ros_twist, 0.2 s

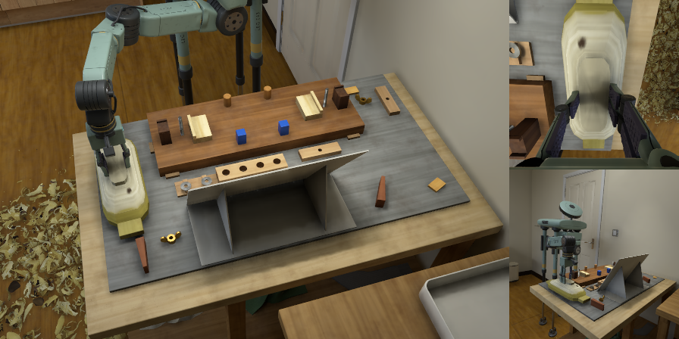R 689 -424 102, 0 0 -100, 4 -100 0, 45. Base. Camera 1603 -308 1120, -61 18 -78, 28 96 1

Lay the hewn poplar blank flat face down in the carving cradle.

twist: {linear: {x: 0.000, y: 0.000, z: 0.000}, angular: {x: 0.00, y: 0.00, z: 0.00}}
gripper: {position: 0.032}
cmd_vel: {linear: {x: 0.000, y: 0.000}, angular: {z: 0.00}}
